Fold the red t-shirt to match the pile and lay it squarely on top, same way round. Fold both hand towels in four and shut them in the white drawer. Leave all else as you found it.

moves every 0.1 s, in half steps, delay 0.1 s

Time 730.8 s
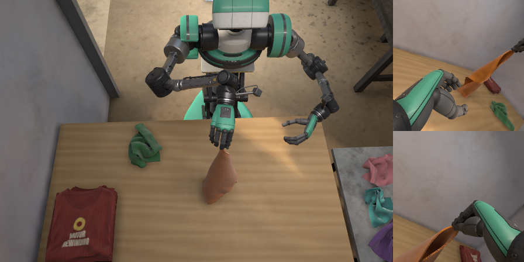C566 R522730336493585447488447416000t514545625i523548625m505551628r487547621l472549609e459745410 L595778369406534499498500600047t515484625i521422626m504422625r487421622l473420610e652801469

R496552560e468520511
R494546564e466520513
R494540568502498500500e470516513
R496534570e474518511
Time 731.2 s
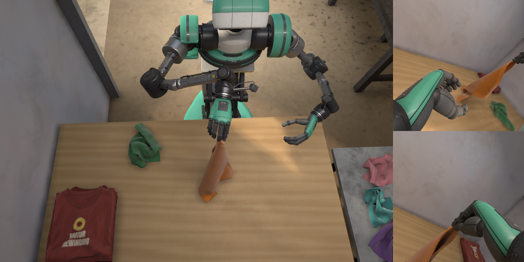C566 R521739348493584447488447416000t514545625i523548625m505551628r487547621l472549609e453750412 L595778369406534499498500600047t515484625i521422626m504422625r487421622l473420610e652801469

R496532570502498500500
R496532570
R496532572502498502500
R496530572
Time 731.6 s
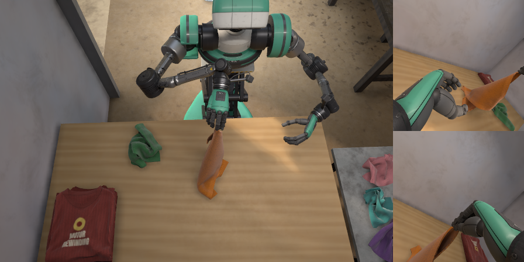C566 R520745362493584447489447416000t514545625i523548625m505551628r487547621l472549609e449753414 L595778369406534499498500600047t515484625i521422626m504422625r487421622l473420610e652801469

R496528570502498500500
R496524558502498500500e484494510
R497518544e484480512
R497508524e490480508
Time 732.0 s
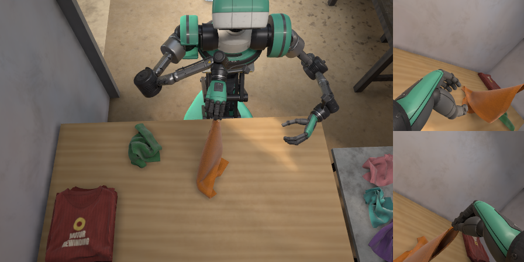C566 R519750374494585447490447416000t514545625i523548625m505551628r487547621l472549609e445753416 L595778369406534499498500600047t515484625i521422626m504422625r487421622l473420610e652801469

R500502510
hold
hold
hold
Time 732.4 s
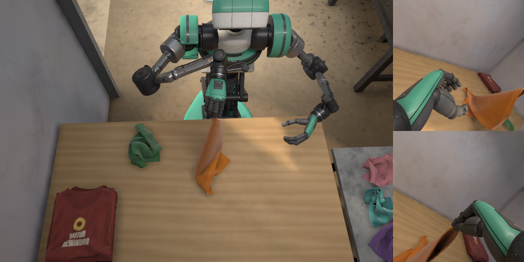C566 R520751375494585448490447416000t514545625i523548625m505551628r487547621l472549609e445752416 L595778369406534499498500600047t515484625i521422626m504422625r487421622l473420610e652801469

hold
hold
hold
hold
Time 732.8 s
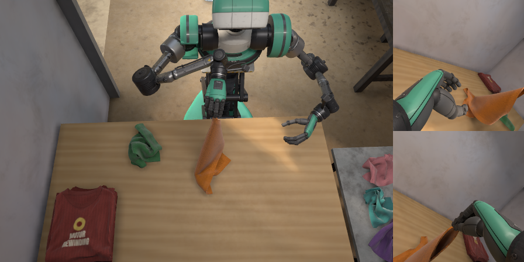C566 R519751375494585448490447416000t514545625i523548625m505551628r487547621l472549609e445752416 L595778369406534499498500600047t515484625i521422626m504422625r487421622l473420610e652801469

hold
hold
hold
hold
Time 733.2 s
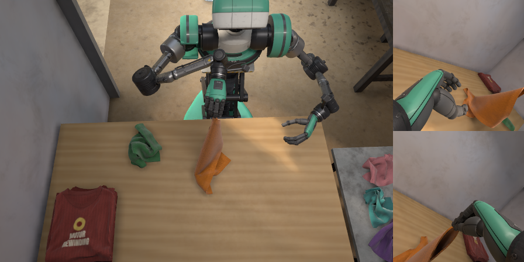C566 R519751375494585448490447416000t514545625i523548625m505551628r487547621l472549609e445752416 L595778369406534499498500600047t515484625i521422626m504422625r487421622l473420610e652801469

hold
hold
hold
hold
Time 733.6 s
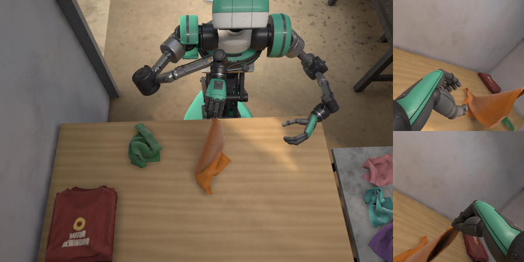C566 R519751375494585448490447416000t514545625i523548625m505551628r487547621l472549609e445752416 L595778369406534499498500600047t515484625i521422626m504422625r487421622l473420610e652801469

hold
hold
hold
hold
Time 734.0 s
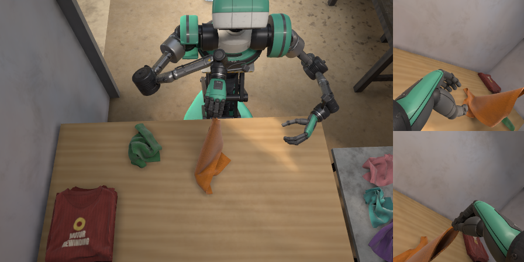C566 R519751375494585448490447416000t514545625i523548625m505551628r487547621l472549609e445752416 L595778369406534499498500600047t515484625i521422626m504422625r487421622l473420610e652801469

hold
hold
hold
hold
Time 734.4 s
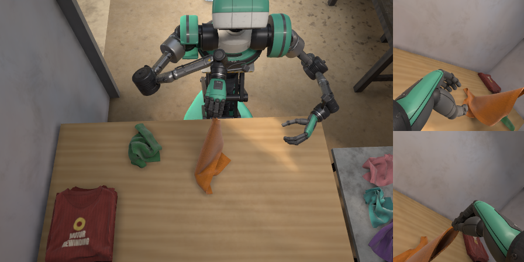C566 R519751375494585448490447416000t514545625i523548625m505551628r487547621l472549609e445752416 L595778369406534499498500600047t515484625i521422626m504422625r487421622l473420610e652801469

hold
hold
hold
hold
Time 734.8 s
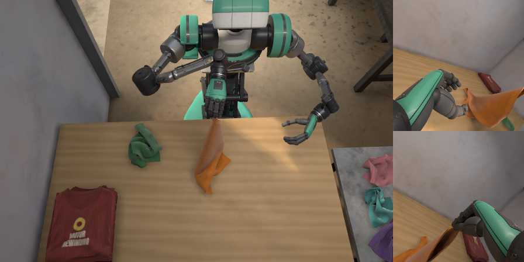C566 R519751375494585448490447416000t514545625i523548625m505551628r487547621l472549609e445752416 L595778369406534499498500600047t515484625i521422626m504422625r487421622l473420610e652801469

hold
hold
hold
hold
